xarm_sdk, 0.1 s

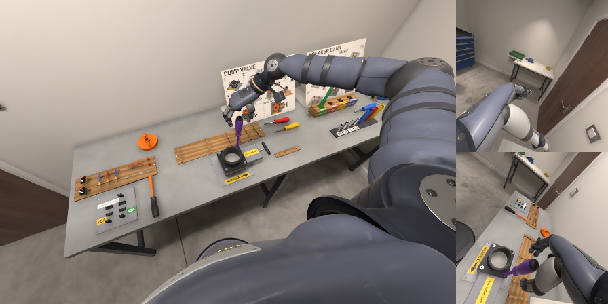R 520 -241 1124, 0 -1 -100, 21 98 -1, 55, tips 15 12 124, 24 82 125, 6 82 125, -10 40 66, -22 39 59. L 398 404 1463, 74 40 -54, 48 -88 0, 96, tips 15 12 123, 21 -106 124, 4 -106 125, -13 -107 122, -28 -104 102. Base. Head -22 57. Camera 115 -27 1614, 50 -21 -84, -38 -92 0
right.set_servo_cartesian([519.5, -241.2, 1123.5, -179.7, -0.1, 168.0])
right.set_gripper_position(487)
right.move_thumb(15.0, 11.7, 124.1)
right.move_index(24.0, 81.8, 125.3)
right.move_middle(6.1, 81.6, 124.7)
right.move_ring(-10.0, 40.1, 66.2)
right.move_little(-21.7, 38.7, 59.2)
left.set_servo_cartesian([398.0, 403.6, 1463.2, -179.9, -57.3, 28.5])
left.set_gripper_position(850)
left.move_thumb(15.1, 12.0, 123.1)
left.move_index(21.1, -105.7, 124.2)
left.move_middle(4.0, -106.2, 125.3)
left.move_ring(-12.5, -106.9, 121.5)
left.move_little(-28.1, -104.4, 102.2)
base.move(0.0, 0.0, 0.0)
head.move(-22.3, 57.3)

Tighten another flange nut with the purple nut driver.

right.set_servo_cartesian([520.1, -240.7, 1111.4, -179.7, 0.0, 167.9])
right.set_gripper_position(488)
right.move_thumb(15.1, 11.4, 124.1)
right.move_index(24.0, 82.2, 125.3)
right.move_middle(6.0, 81.7, 124.8)
right.move_ring(-10.2, 39.8, 66.0)
right.move_little(-21.4, 38.7, 59.3)
left.set_servo_cartesian([398.1, 403.8, 1463.1, -179.9, -57.3, 28.6])
head.move(-22.2, 57.2)
